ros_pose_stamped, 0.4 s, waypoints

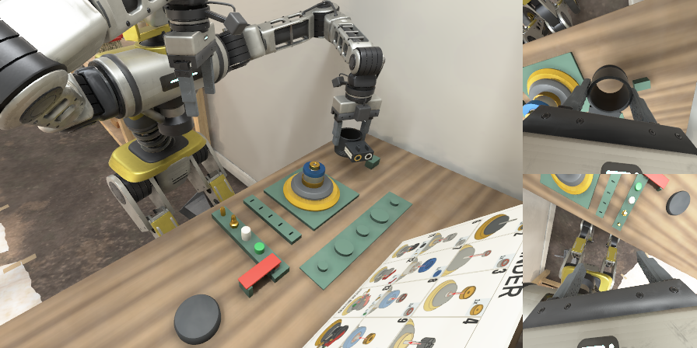R 230 -52 1071, 0 0 -100, 50 -87 0, 92. L 408 293 880, 0 0 -100, 64 77 0, 67. Base. Camera 639 -371 1289, -50 60 -63, 78 63 -1
right_pose: {position: {x: 0.2298, y: -0.0520, z: 1.0714}, orientation: {x: -0.966, y: -0.258, z: 0.001, w: 0.001}}
right_gripper: {position: 0.0920}
left_pose: {position: {x: 0.4079, y: 0.2931, z: 0.8797}, orientation: {x: -0.338, y: -0.941, z: 0.000, w: 0.002}}
left_gripper: {position: 0.0666}
base: {forward: 0.0000, left: 0.0000, turn_left: 0.000}

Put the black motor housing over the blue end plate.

right_pose: {position: {x: 0.2295, y: -0.0523, z: 1.0716}, orientation: {x: -0.966, y: -0.258, z: 0.001, w: 0.001}}
left_pose: {position: {x: 0.4001, y: 0.2040, z: 0.9251}, orientation: {x: -0.608, y: -0.794, z: 0.001, w: -0.001}}
left_gripper: {position: 0.0574}
base: {forward: -0.0001, left: 0.0000, turn_left: 0.000}
